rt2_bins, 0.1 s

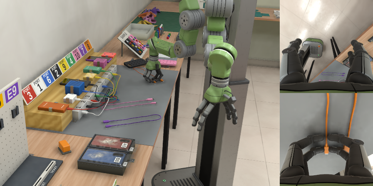R 141 -438 -2, 0 0 -100, -97 -24 0, 8, tips 18 -12 130, 18 11 130, -18 13 131, -18 -13 131. L 249 578 255, 0 0 -100, 100 10 0, 126, tips 18 74 147, 18 -74 147, -18 -74 147, -18 74 147. Base. Camera 865 1637 893, -27 -87 -41, -96 28 3

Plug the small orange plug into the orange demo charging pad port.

0 128 128 128 128 128 128 255 128 129 128 128 127 128 128 128 128 128 128 128 128 128 128 128 128 128 0 128 128 128 128 128 128 128 128 128 128 128 128 128 128 128
